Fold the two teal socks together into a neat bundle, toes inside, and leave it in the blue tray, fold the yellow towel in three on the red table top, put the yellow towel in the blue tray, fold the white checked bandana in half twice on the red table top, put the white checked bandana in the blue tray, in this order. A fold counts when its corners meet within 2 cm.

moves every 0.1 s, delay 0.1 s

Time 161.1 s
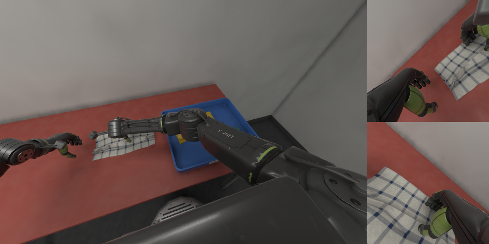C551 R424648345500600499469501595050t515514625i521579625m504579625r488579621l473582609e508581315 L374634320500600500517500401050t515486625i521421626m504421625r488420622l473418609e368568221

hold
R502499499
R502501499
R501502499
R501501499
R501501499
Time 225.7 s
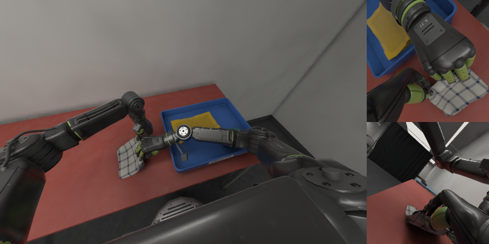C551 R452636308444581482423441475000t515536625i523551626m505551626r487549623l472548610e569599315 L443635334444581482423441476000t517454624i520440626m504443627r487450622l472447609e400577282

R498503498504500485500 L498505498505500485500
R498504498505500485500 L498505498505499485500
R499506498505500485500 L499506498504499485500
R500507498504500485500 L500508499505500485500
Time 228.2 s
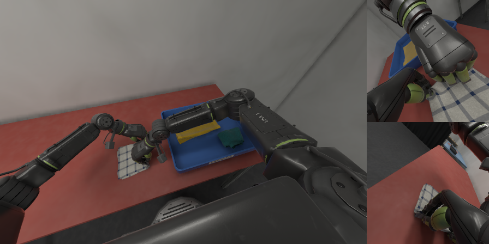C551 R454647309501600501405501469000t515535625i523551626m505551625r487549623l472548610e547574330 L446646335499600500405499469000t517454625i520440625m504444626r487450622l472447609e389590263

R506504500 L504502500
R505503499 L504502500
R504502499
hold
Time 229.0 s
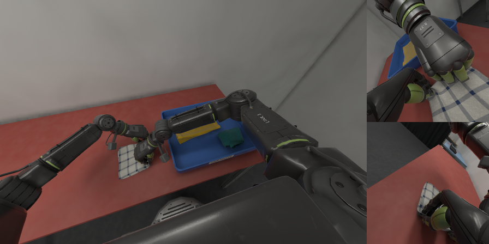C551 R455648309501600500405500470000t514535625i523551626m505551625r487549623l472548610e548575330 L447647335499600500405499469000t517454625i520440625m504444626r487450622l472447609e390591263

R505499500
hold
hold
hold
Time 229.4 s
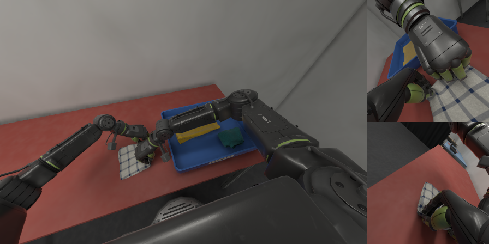C551 R456648310501600500405500470000t514535625i523551626m505551625r487549623l472548610e549575330 L447647335499600500405499469000t517454624i520440625m504444626r487450622l472447609e390591263

R503500499t502519493i497491497m500497498r500500499l499503500 L502499500t500484494i500509497m500505497r500497500l500498500
R505499500t501504498i499506500m499510500r500508500l497514502 L504498501t499503499i501498499m500494499r500491500l497488501
R505499500t501485500i500524502m499519501r498527501l499527501 L505498501t498524500i501485500m500483499r500479501l499477501
R505498501t501478500i500525500m500522500r499526500l501527499 L505498501t498530500i501482500m500479499r500477500l499477500
R505497501t500478501i499519499m500516500r501517499 L504498500t499528500i500484500r501484500l502484499
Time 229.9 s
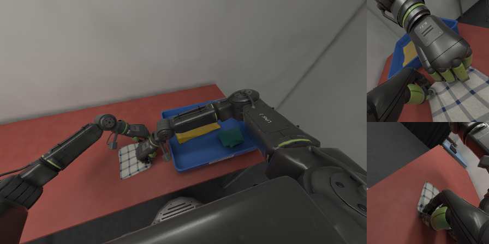C551 R458648310501600499405501470019t515530624i522564627m504564626r485566624l470568611e551575330 L448646335499600500405499469018t516466625i521432625m504433625r487435622l470430611e391591264

R504497500t500489500i499510498m500512500r502509498l502509498 L504497500t500514500i500493500m500491500r500489499l502492499
R504498500m500506500r502504499 L505497500t500505500e501497504
R504498500 L505497500
R504497500 L505498501r500499500
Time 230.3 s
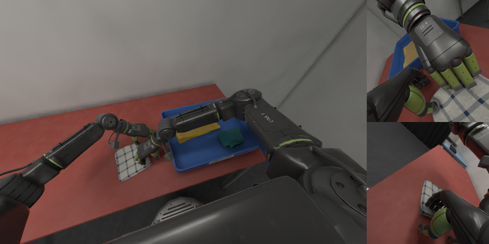C551 R460647311501600500405500470049t515514624i521579625m504579625r487579622l472581609e553574330 L449646336499600500405499469050t515486625i521421625m504420625r487420622l472418610e391590265

R505497501 L505498501
R505498501 L504498500
R504497500e502494502 L504496500
R502489499500500501500e503492502 L503489500
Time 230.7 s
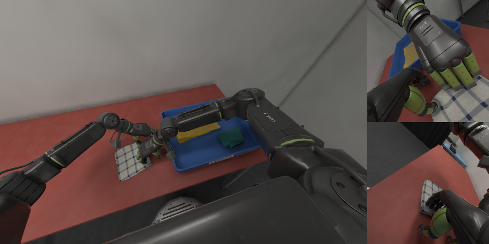C551 R461646311501600500405500470050t515514624i521580625m504579625r488580622l472581609e554573331 L451645336499600500405499469050t515486625i521421625m504420625r487420622l472418610e391590266

R500482499500500502500e504492502 L501482499500500501500
R500481499500500502500 L499480499500500502500
R500484498 L499484498499500502500
R500489499500500501500 L500489499
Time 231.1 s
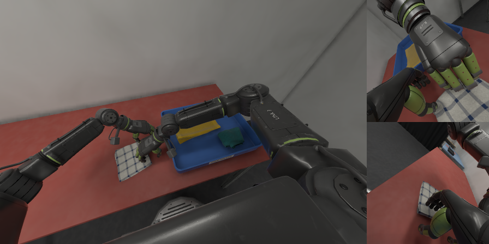C551 R461639311498600500405498470050t515514624i521580625m504579625r488580622l472581609e556569332 L451638336498600500405498469050t515486625i521421625m504420625r487420622l472418610e390587267

hold
hold
hold
R499502499500498500500 L498502499500498500500
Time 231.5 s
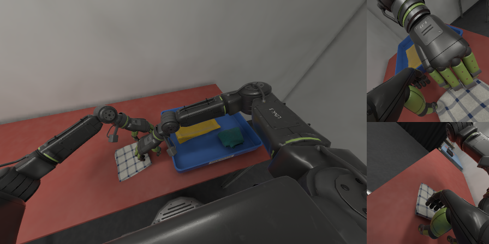C551 R461638311498600499405498470050t515514624i521580625m504579625r488580622l472581609e556568332 L451637336497600499405497469050t515486625i521421625m504420625r487420622l472418610e390586267

R495507500500494500500 L492507499500494500500
R492512501500490500500 L487512498500490500500
R490515502500488500500 L484516498500488500500
R491516501500490500500 L487517498500490500500
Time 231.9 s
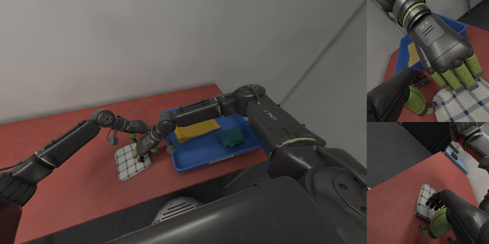C551 R458643312498600499410497457050t515514624i521580625m504579625r488580622l472581609e551572331 L446642336498600499410497457050t515486625i521421625m504420625r487420622l472418610e388588263

R495516501501494500500 L492517498500494500500
R499508500501497500500 L498514499
L500508499
R502499500 L501503499501500501500
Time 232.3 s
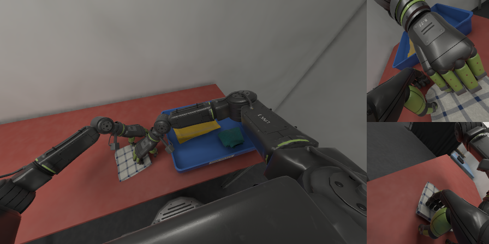C551 R456647312498600499412498452050t515514624i521580625m504579625r488580622l472581609e549576330 L444647336498600499412498452049t515486625i521421625m504421625r487420622l472418610e388591261

R501501500
R501502500
R500502499
R501502499
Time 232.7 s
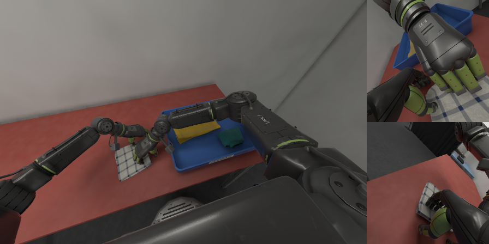C551 R456648312498600499412498452050t515514624i521580625m504579625r488580622l472581609e548576330 L444648336498600499412498452049t515486625i521422625m504421625r487420622l472418610e388591261

Li499498500
Lt500500499m501500500
hold
Lm501500501
Lm500500501
L500503498499500501500t500500501
R501501500
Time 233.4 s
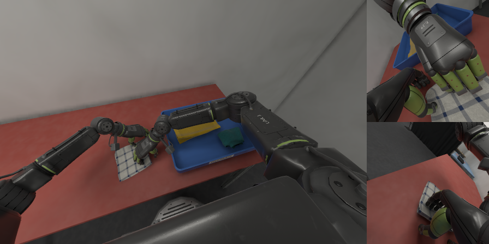C551 R456649312498600499412498452050t515514624i521580625m504579625r488580622l472581609e548576330 L443648336498600499412498452050t515486624i521421625m505421625r487420622l472418610e388591261

R500502500 Li500498501
R500503499
Lm499499501
L500503499
Rt500502500m500501500 Lm499499500
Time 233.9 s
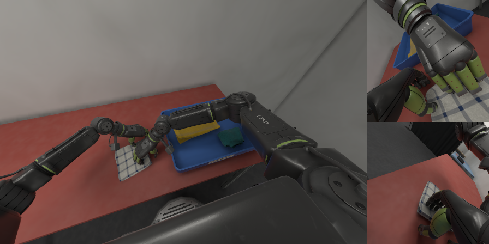C551 R456649313498600499412498452051t515513624i521579625m504579625r488580622l472581609e548577330 L443647337498600499412498452050t515486625i521421626m504421626r487420622l472418610e388591261

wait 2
Rt500506500i500495500m500496500r500495500l500494500 L500503498t500495500i500505500m500505500r500505500l500503500
R500503499 L499502497
R499502498m500495500r500495500l500494500 L498502497t500495500i500506500m500505500r500505500l500503500
R498502497t500505500i500495500m500495500r500495500l500494500 L497502496t500495500i500506500m500505500r500505500l500503500
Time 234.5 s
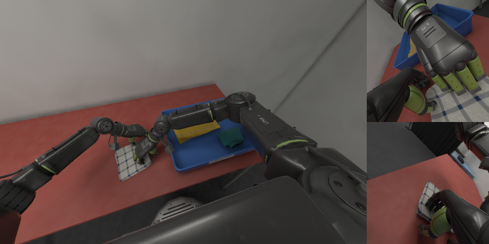C551 R456649312498600499412498452045t515516625i521576625m504575625r488575622l472575609e547577330 L443647336498600499412498452042t515481625i521423626m504425625r487425622l472421610e387591260

R498502497t500505500i500495500m500495500r500495500l500494500 L496502496t500495500i500507500m500505500r500505500l500503500
R498502497t500505500i500496500m500495500r500495500l500494500 L497502496t500495500i500507500m500505500r500505500l500503500
R498502498t500505500i500495500m500495500r500495500l500495500 L497502496t500495500i500508500m500505500r500505500l500504500
R498502498t500506500i500496500m500495500r500495500l500495500 L497503496t500495500i500508500m500505500r500505500
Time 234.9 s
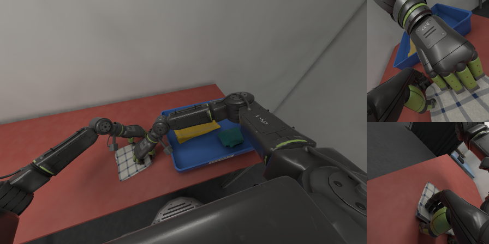C551 R454649312498600499412498452036t515519625i521570625m504569625r488569622l472568609e547577330 L442647336498600499412498452030t515476625i521429626m504432626r487431622l472425610e387590260

R498502497t500506500i500496500m500495500r500495500l500495500 L497503497t500494499i500508499m500506499r500505500l500504500
Rt500507500i500496500m500495500r500495500l500495500 L496503497t500494500i500509499m500506500r500505500l500505500
R499503498t500507499i500496500m500495500r500495500l500495500 L496502496t500495500i500508499m500505500r500505500
R498502498t500507499i500496500m500495500r500495500l500495500 L497502496t500496500i500506500m500505500r500505500l500506500
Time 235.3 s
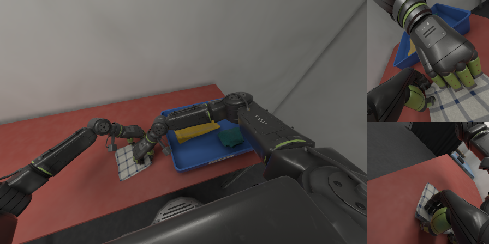C551 R453649311498600499412498452025t515524625i521566625m504563625r488562622l472562609e545577330 L441647335498600499412498452016t515470625i521438626m504439625r487437622l472431610e386590259

R498502497t500507499i500496500m500495500r500495500l501495500 L497503497t500495500i500506500m500505500r500505500l501506500
R498502498i500496500m500495500r500495500l501495500 L497503497t500495500i500507500m500506500r500505500l501506500
R499502498t501505500i500496500m500495500r500494500l500495500 L497503496t500494499i500508499m500506499r500505500l500506500
R499503497t501501500i500496500m500495500r500494500l500495500 L497503496t500494499i500509499m501507499r500505500l500506500
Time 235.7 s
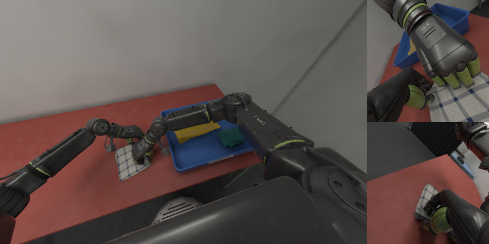C551 R452649311498600499412498452018t514526625i521562625m504557625r488556622l473555609e544577330 L440647335498600499412498452009t515466625i521442627m503442626r487443622l473438610e385590258

R498502497i500495500m500495500r500494500l500495500 L496503496t500497500i500509499m501507499r500506500l500506500
R498502497i500495500m500495500r500494500l500495500 L496503496t500498500i500510498m501508499r500506500l500506500
R498503497i500494500m500495500r500495499 L496503496i500506498m500508498r500506500l500506499
R498503497i500494500m500494500 L496503496m500508499l500506499
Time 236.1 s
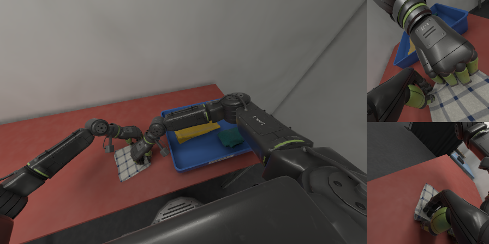C551 R451649310498600499412498452016t514523625i521557626m504551626r487549622l472550609e543577330 L439647334498600499412498452006t516468626i522447626m504447627r487451622l472446610e385590257

R499502498i500494499 Lt500487496i499508497m500504497l500506500
Ri500493499r500499500 L498503497t501479493i498512495m501505496
Ri500493499 Lt502473490i498515494m501507495
L499502498
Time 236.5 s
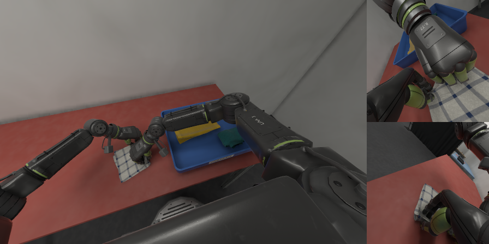C551 R451649310498600499412498452012t513522625i521551626m504548626r487547621l472549609e543577329 L438648333498600499412498452000t515463624i522447626m504448625r487453622l472451610e385590257

Rt502515497m500497498
R501502498t503523495i499495498m500495498 Lt502479492
Rt503528493i499493497m501494497
Ri499493497
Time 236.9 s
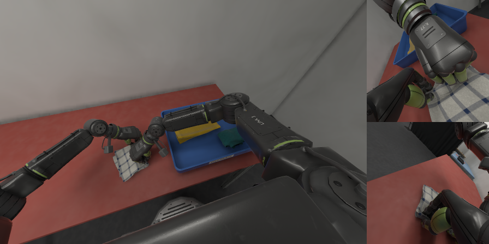C551 R450649310498600499412498452002t513529624i520546624m504547625r487547622l472549609e543577329 L438647333498600499412497452000t515462624i523448626m504448625r487453622l472452610e385590257

Rt504524493i499492497
Ri499492496
hold
hold
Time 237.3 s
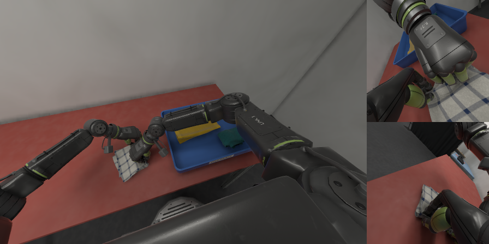C551 R450648310498600499412498452001t513531625i519547624m505548626r487547622l472549609e543577329 L438647333498600499412497452000t515462624i523448626m504448625r487453622l472452610e385590257

hold
hold
R498490497 L496489497
R494476496 L492475496
R491466495500500499500 L490464497501500499500
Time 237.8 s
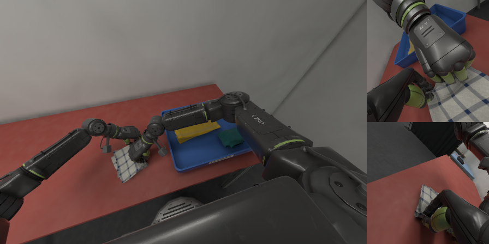C551 R449644309498600499412498452001t513532624i519548625m505548626r487547622l472549609e542575330 L436643332497600499412497452000t515462624i523448626m504448625r487453622l472452610e383588256

R490462495 L490462495
R487463493500500499500e485478503 L488462495500501500500
R483465493500501499500e482477502 L486464494500502500500
R479468492500502500500 L481468493500502499500
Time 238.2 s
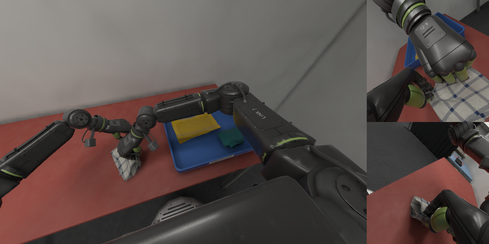C551 R443628307500600499412499453001t513532624i519548625m505548626r487547622l472549609e537565331 L431627331498600500412498453000t515462624i523448626m504448625r487453622l472452610e378581253

R475473490499503501500 L477473491500503499500
R471477489499504503500 L473477490500504500500
R469481488499504503500 L472482489499504500500
R468484488499505503500 L471484489499504500500
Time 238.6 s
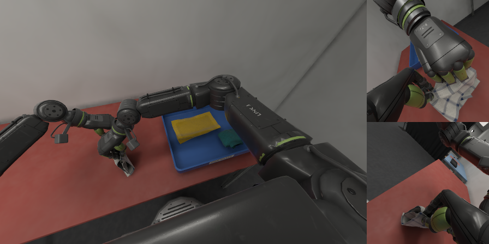C551 R430618302497600498410497457001t513532624i519548625m505548626r487547622l472549609e527561330 L419617327499600500410499457000t515462624i523448626m504448625r487453622l472452610e374576248

R467486487499505504500 L470485488500505500500
R467487487499505504500e472506488 L470486488500505500500
R467487488499504503500 L471487488500505500500
R468487488499504503500 L471486489500504500500
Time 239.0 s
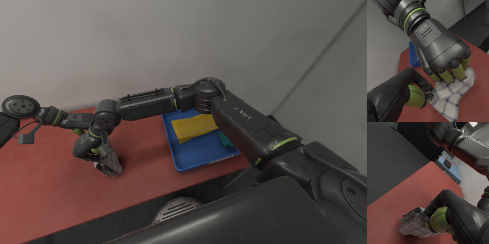C551 R415613297493600497407492464001t513532624i519548625m505548626r487547622l472549609e515562325 L405612322499600500407500464000t515462624i523448626m504448625r487453622l472452610e372572242

R470487488499505504500 L473487489499504501500e496490494
R476489490499504504500 L478489491499504501500e497491497
R482491493499503502500 L484491493500503500500
R491495496 L492495496
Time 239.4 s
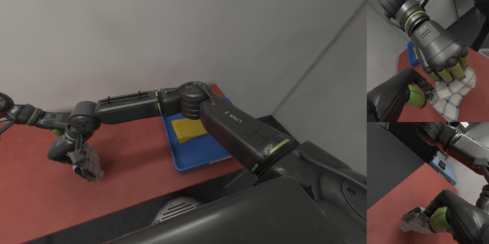C551 R403609293489599495406488470001t513532624i519548625m505548626r487547622l472549609e506561320 L395607318499600500405499469000t515462624i523448626m504448625r487453622l472452610e370569240

R498497498500500501500
R502499500
hold
hold
